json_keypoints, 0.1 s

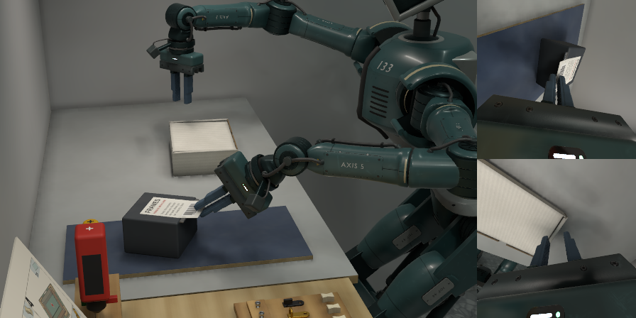R 587 -189 928, 2 1 -100, 77 -64 1, 28. L 527 396 892, 79 -23 -57, 55 -16 82, 6. Base. Camera 495 1671 1505, -3 -93 -38, -100 3 -1
{"right": {"points": [584.3, -189.6, 1047.5, 568.7, -173.1, 927.2, 605.9, -204.2, 927.9]}, "left": {"points": [432.2, 424.1, 960.8, 533.6, 394.2, 902.7, 519.6, 398.3, 881.7]}, "base": [0.0, 0.0, 0.000]}

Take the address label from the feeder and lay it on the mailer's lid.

{"left": {"points": [432.1, 423.6, 961.4, 532.0, 394.3, 900.9, 521.0, 397.5, 884.5]}}
